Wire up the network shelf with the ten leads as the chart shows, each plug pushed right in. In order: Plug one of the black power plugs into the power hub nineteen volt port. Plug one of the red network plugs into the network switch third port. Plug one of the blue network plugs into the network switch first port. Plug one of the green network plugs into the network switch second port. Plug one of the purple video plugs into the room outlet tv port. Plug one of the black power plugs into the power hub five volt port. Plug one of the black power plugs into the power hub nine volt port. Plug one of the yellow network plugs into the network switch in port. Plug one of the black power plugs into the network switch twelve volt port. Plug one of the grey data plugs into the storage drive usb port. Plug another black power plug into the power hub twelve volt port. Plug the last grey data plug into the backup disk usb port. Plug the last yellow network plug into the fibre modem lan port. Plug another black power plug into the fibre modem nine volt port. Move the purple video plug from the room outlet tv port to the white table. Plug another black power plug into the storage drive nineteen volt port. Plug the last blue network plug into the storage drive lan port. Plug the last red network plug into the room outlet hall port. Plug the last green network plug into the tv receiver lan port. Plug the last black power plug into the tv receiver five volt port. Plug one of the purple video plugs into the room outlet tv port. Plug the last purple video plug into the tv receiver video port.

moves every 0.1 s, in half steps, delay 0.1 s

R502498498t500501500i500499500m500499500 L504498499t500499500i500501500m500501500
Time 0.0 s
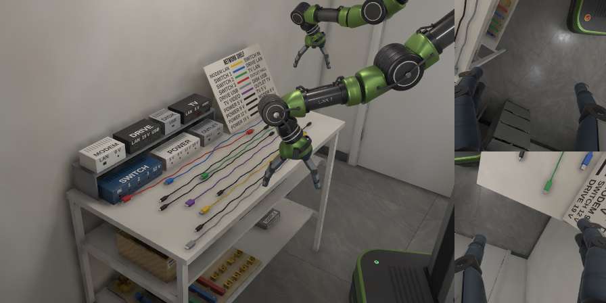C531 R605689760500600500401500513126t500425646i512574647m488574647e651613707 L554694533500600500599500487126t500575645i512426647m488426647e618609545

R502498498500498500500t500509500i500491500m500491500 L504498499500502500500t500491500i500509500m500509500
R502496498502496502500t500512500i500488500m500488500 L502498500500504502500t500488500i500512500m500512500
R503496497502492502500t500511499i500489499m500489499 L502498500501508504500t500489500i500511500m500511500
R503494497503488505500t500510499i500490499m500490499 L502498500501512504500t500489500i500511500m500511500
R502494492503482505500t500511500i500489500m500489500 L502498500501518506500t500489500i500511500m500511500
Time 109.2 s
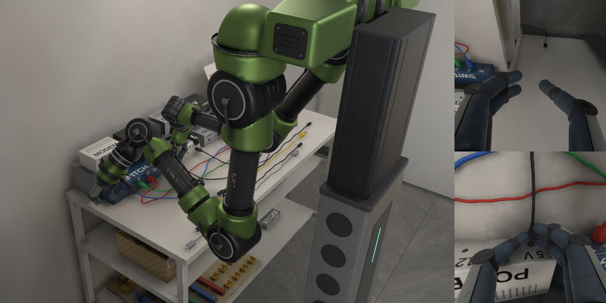C531 R463737625484598488454482413005t500491643i512513646m488512647e540677576 L423698517466590526440500420024t500521645i512480647m488480647e512689468

R498498502502502502500
Rt500511495i500490496m500487495
R498498500t500501499i500497499m500496498
R500496498t500492502i500504501m500504500
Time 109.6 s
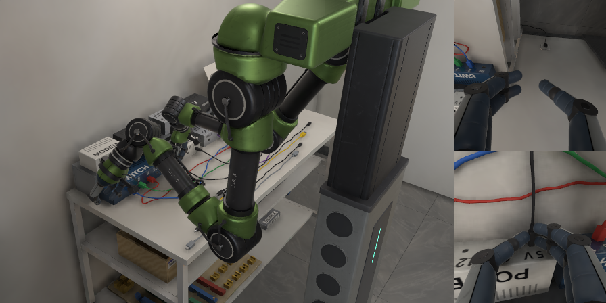C531 R463737625484598488454482413005t500490643i512513646m488513647e541678576 L424698516466590526440500420024t500521645i512480647m488480647e512689468

R503486497502498500500t500491502i500505501m500505500
R510472492502494500500t500491502i500506501m500506500
R528458478504482501500t500496501m500503500
R545448463506466501500i500501500
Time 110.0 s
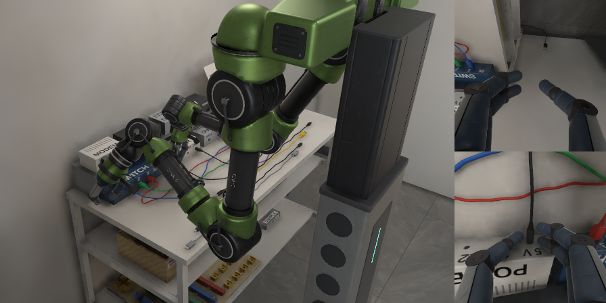C531 R464734624483598489457483412021t500481646i512518647m488518647e543679574 L423698517466590526440500420024t500521645i512480647m488480647e512689468

R563458447508448502500
R574472437510434502500
R582486430510426500500
R584494429510422500500
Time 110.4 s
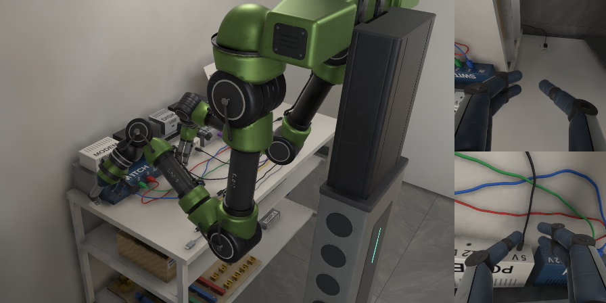C531 R473729616485598489481486403021t500480646i512519647m488518647e552683569 L424698516466590526440500420024t500521645i512480647m488480647e512689468

R584496427510420500500
R584496427512420503500
R584496427512420503500
R584494427512420503500
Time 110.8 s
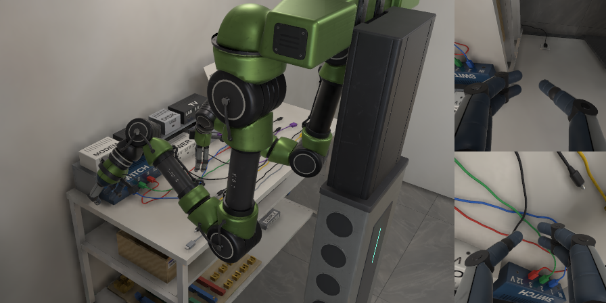C531 R488728604490599490529493405021t500480646i512519647m488518647e576689557 L424698517466590526440500420024t500521645i512480647m488480647e512689468

R582494428510420502500
R580498430510422502500
R569508440510430502500
R556518451508444502500
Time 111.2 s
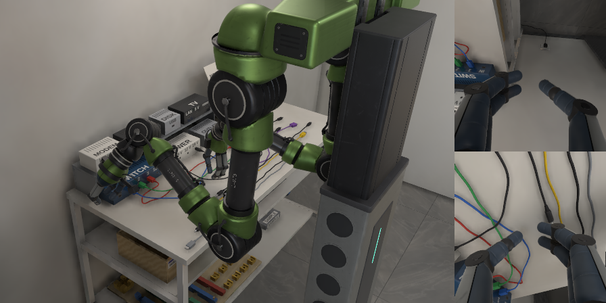C531 R500728593493599492566498425021t500481646i512518647m488518647e593688549 L424698516466590526440500420024t500521645i512480647m488480647e512689468

R536524469505462503500
R520526484502478502500
R508520494
R505512497500496500500
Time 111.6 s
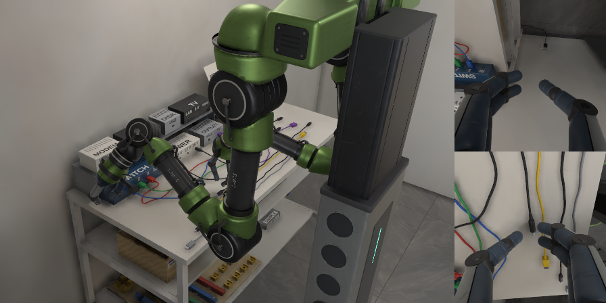C531 R505732590493600493577501437021t500481646i512518647m488518647e599686546 L424698517466590526440500420024t500521645i512480647m488480647e512689468

hold
R502500498
hold
hold
hold
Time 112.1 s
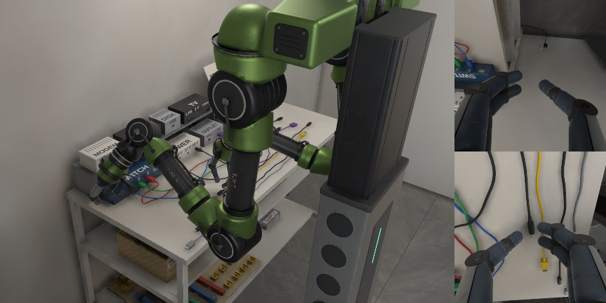C531 R505733590494600493578501438021t500481646i512518647m488518647e600686546 L424698517466590526440500420024t500521645i512480647m488480647e512689468

hold
R500500498
hold
hold
R500498498
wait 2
R498514498500496498500
R497528495502492498500
R497540495
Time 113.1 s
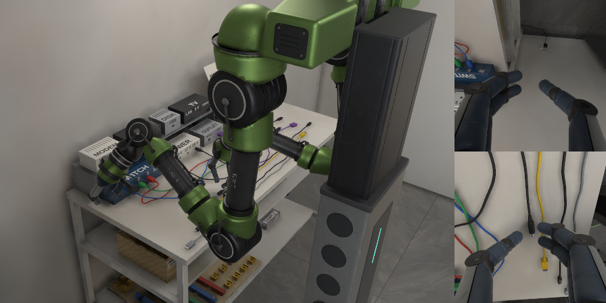C531 R505733589494600493578500438021t500481646i512518647m488518647e600686546 L424698517466590526440500420024t500521645i512480647m488480647e512689468

R499542496
R500538498500498500500
R502532498t500505500i500496500m500495500
R500520498t500506500i500495500m500494500
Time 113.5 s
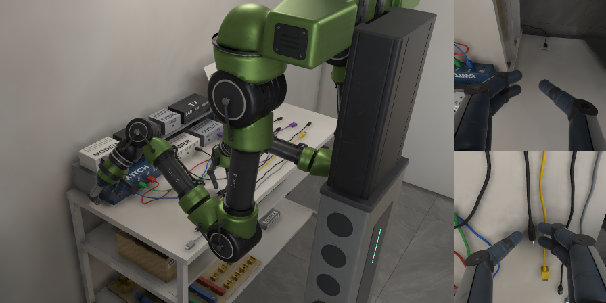C531 R504740589495600493580500440021t500481646i512518647m488518647e600686546 L424698517466590526440500420024t500521645i512480647m488480647e512689468

R502512498t500506500i500495500m500494500
Rt500506499i500495500m500494499
Rt500506499m500494499
Rt500501500i500495501m500499500
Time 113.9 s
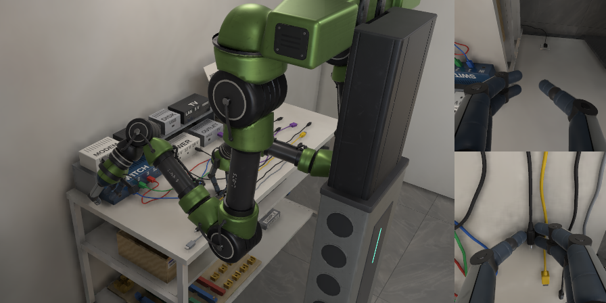C531 R504741589495600494580500440010t500487646i512514646m488512647e600686546 L424698516466590526440500420024t500521645i512480647m488480647e512689468

Rt500507497i500495499m500494498
Rt500514493i500490496m500489495
R500504500t500519490i500486494m500484493
R500490502500500500500
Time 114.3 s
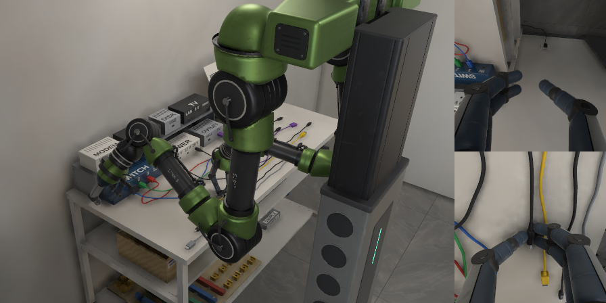C531 R504741589495600494580500440007t500489645i512513646m488511647e600686546 L424698516466590526440500420024t500521645i512480647m488480647e512689468

R497472503500506500500
R491448514498520500500t500514494i500488496m500486494
R484434527498536502500t500511495i500490496m500489495
R473446547496556499500t500511496
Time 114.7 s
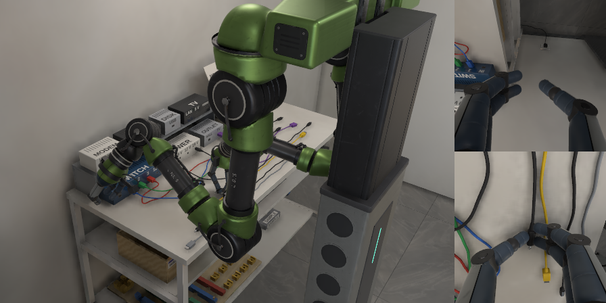C531 R503737590495600493577499436006t500490644i512513646m488511647e598687547 L423698517466590526440500420024t500521645i512480647m488480647e512689468

R461468563494572499500
R452486575494582499500
R449496581494586499500
R448498583494586499500t500512494m500488495
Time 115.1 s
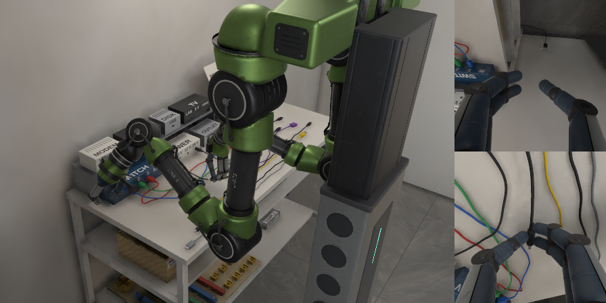C531 R498732598493599492553497415006t500489645i512513646m488511646e589688551 L424698516466590526440500420024t500521645i512480647m488480647e512689468

R450500583494588499500t500514493i500489495m500487494
R450500583496588499500t500516492i500487494m500485493
R448500585496588499500t500516492i500486494
R448500585496586499500
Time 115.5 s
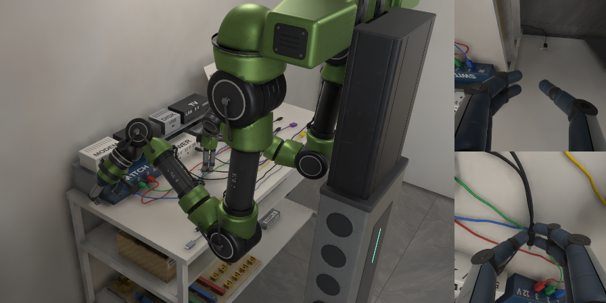C531 R490732611490599492509493401006t500489644i512513646m488511646e573688559 L423698517466590526440500420024t500521645i512480647m488480647e512689468

R446502582494584499500
R444512575496572499500
R446520566496556499500
R454522547498536500500
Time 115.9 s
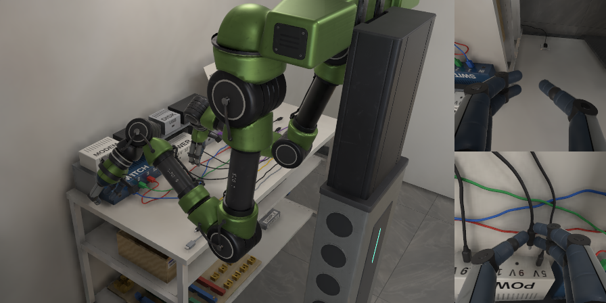C531 R481733624488599494464490407005t500490644i512513646m488511646e557685568 L423698517466590526440500420024t500521645i512480647m488480647e512689468

R468520532500522500500
R482512516
Rt500511496i500490496m500488495
Rt500510496m500489495
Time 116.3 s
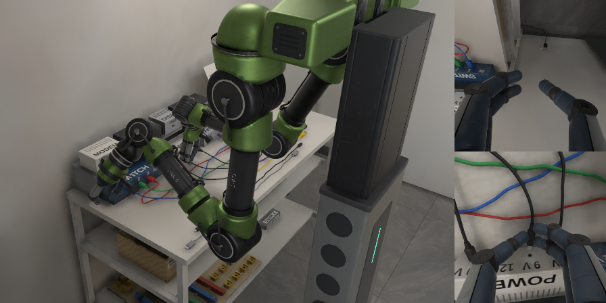C531 R474737630487599495449490415005t500489644i512513646m488511646e547681574 L423698517466590526440500420024t500521645i512480647m488480647e512689468

Ri500491496
hold
hold
R500498502498496502500
R497498505497488505500
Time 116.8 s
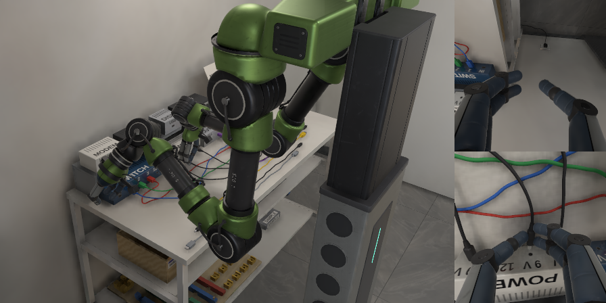C531 R474737630487599496449490415006t500489645i512513646m488511646e547681574 L424698517466590526440500420024t500521645i512480647m488480647e512689468

R494498509494484507500
R492500508
R490500508
R490498508500498502500
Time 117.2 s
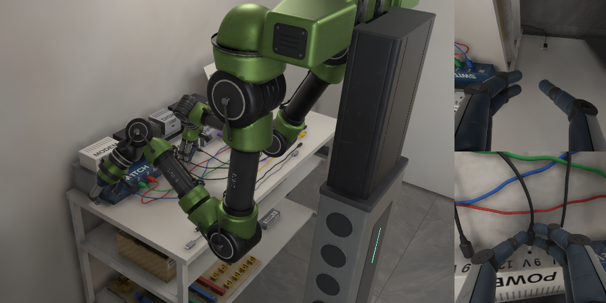C531 R473737632485599492455486412006t500489645i512513646m488511646e547680575 L424698517466590526440500420024t500521645i512480647m488480647e512689468

R490498508
R490498508
R490498508
R488498509t500512495i500490496m500488495
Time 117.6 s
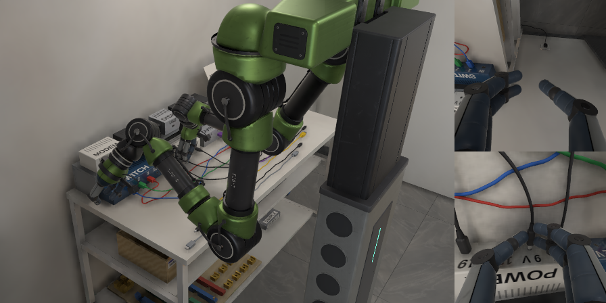C531 R471737633485598492456486412006t500489645i512513646m488511646e546680576 L424698517466590526440500420024t500521645i512480647m488480647e512689468

R488498509t500514494i500488495m500486494
R485498511t500515493i500486495m500485494
R483498512t500516492i500486494m500484493
R480498514
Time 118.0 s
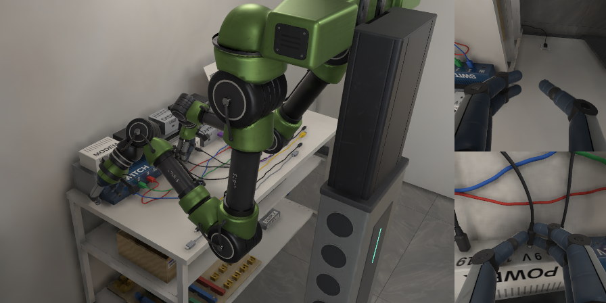C531 R470737633485599491456486412006t500490644i512513646m488511646e544679577 L424698516466590526440500420024t500521645i512480647m488480647e512689468

R480496516t500515493i500485494
R482498514t500517492i500487495m500485494
R478498515
R475498519
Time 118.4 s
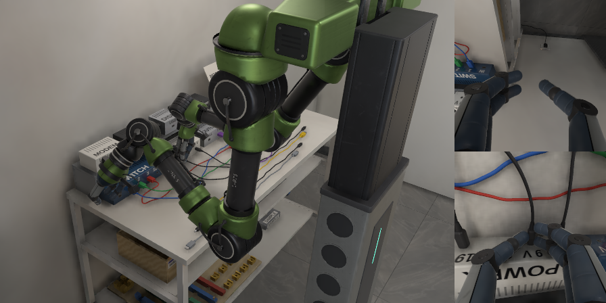C531 R469737634486599491456486412006t500490644i512514646m488512647e542677578 L424698516466590526440500420024t500521645i512480647m488480647e512689468

R473498519
R500500500502500502500
hold
hold
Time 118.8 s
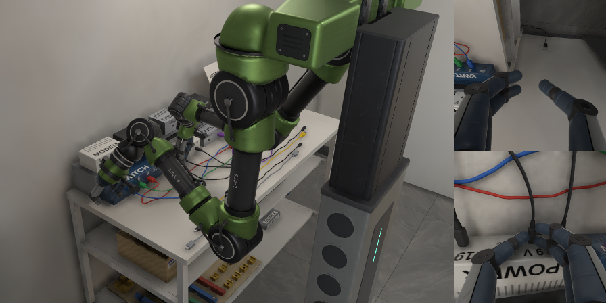C531 R469737635486599491456485411007t500490644i512515647m488512647e542677579 L424697516466590526440500420024t500521645i512480647m488480647e512689468

hold
hold
hold
R498496498t500508496i500492497m500492497
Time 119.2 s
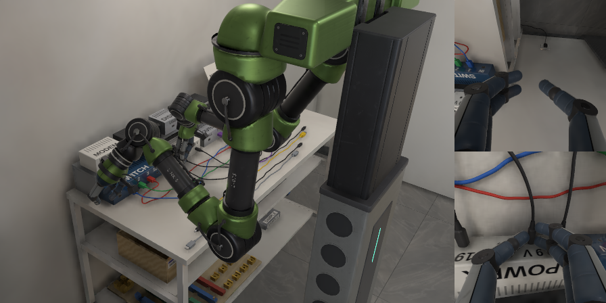C531 R469737635485598491456486411006t500490644i512515647m488512647e543678578 L423698517466590526440500420024t500521645i512480647m488480647e512689468

Rt500501500i500499500m500499500
R501498496t500499500i500502500m500501500
R503496497t500498500i500503500m500503500
R508484494502498502500t500497500i500504500m500504500
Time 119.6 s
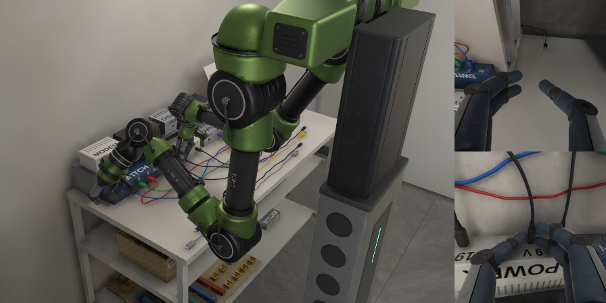C531 R469737634485598492456486411011t500488645i512517647m488513647e543678578 L423698517466590526440500420024t500521645i512480647m488480647e512689468

R513468487502494500500m500504500
R528450467504478501500t500498500i500499500
R543438444506462501500t500496500i500500499m500504500
R558440415506442501500t500495501i500501500
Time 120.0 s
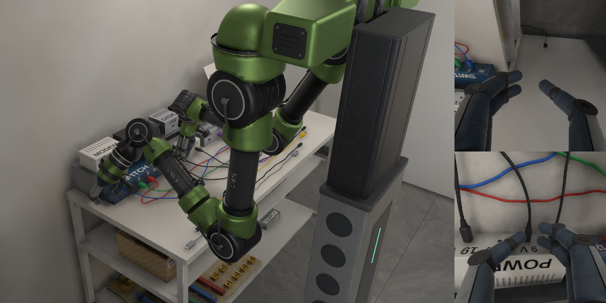C531 R472731631485599492464487408017t500484645i512519647m488518647e548681574 L423698517466590526440500420024t500521645i512480647m488480647e512689468

R569448397508428500500t500495500
R573456385508418500500t500497500
R574460382510414500500t500498500
R575462380510412500500
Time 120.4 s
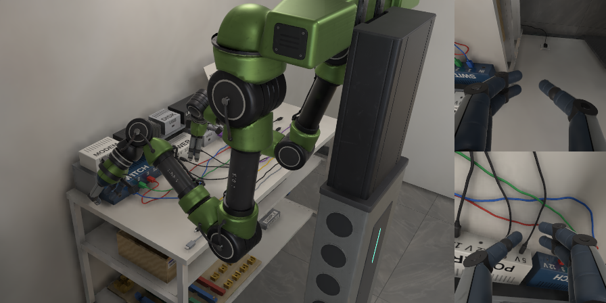C531 R483723614488599491504491400023t500480645i512520647m488520647e565687563 L424698516466590526440500420024t500521645i512480647m488480647e512689468

R575462380510412502500
R577462380508412502500m500500499
R574462382508414502500
R571464387508418500500
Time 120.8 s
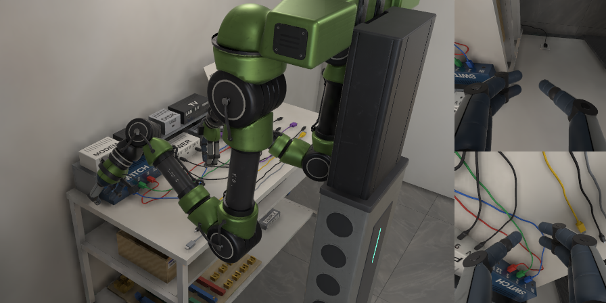C531 R495718595492599492549497413024t500479645i512520647m488519646e584689553 L424698516466590526440500420024t500521645i512480647m488480647e512689468

R564468398508426500500
R551476421506442501500
R535486444502460500500
R519492470500476500500
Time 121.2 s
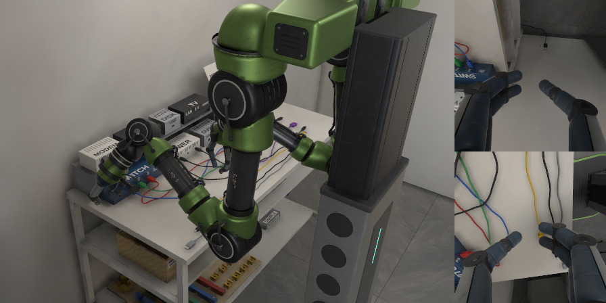C531 R504713582494600494576500435024t500479645i512520647m488520646e598687549 L424698516466590526440500420024t500521645i512480647m488480647e512689468

hold
hold
R503500497
hold
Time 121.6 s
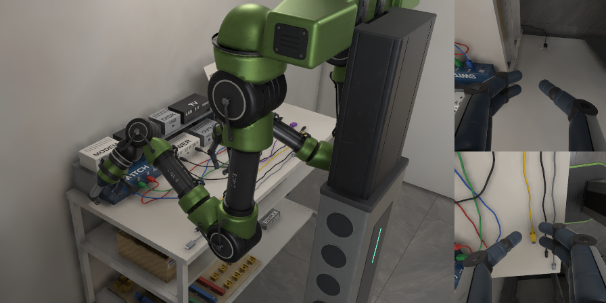C531 R505713580495600493579500439024t500479645i512520647m488520646e599687549 L423698517466590526440500420024t500521645i512480647m488480647e512689468

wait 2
B500501500
B499509500
B498524500
B498538499
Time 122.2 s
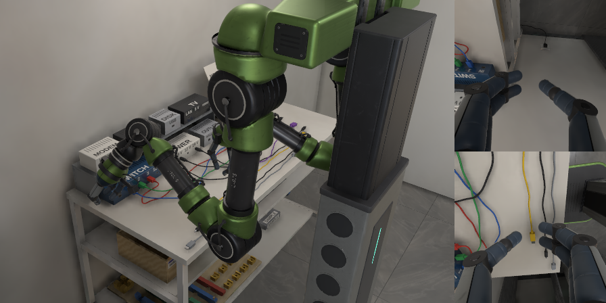C531 R504713579494600492579500439024t500479645i512520647m488520646e597687545 L423698515466590526440500420024t500521645i512480647m488480647e510689465

R494496488502500500500 B498543499
B498539500
B499526500
hold
